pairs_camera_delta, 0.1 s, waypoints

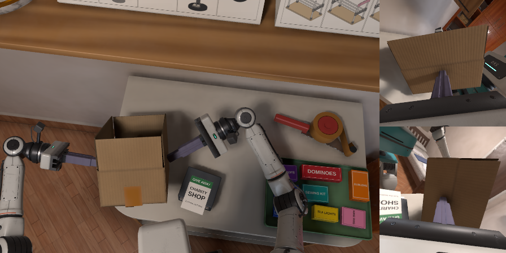R -57 96 1094, -87 48 9, -49 -84 -25, 0. L -272 113 1086, 98 18 11, 6 26 -96, 0. Base. Camera 1239, 1 -38 -92

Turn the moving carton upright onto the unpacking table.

R: position x=-2 y=+12 z=+17 rotation rx=+23.2 ry=+5.1 rz=-5.4 grip=+1 | L: position x=+6 y=-5 z=+23 rotation rx=+22.1 ry=-6.4 rz=+18.7 | base forward=+0 left=+0 turn_left=+0.0
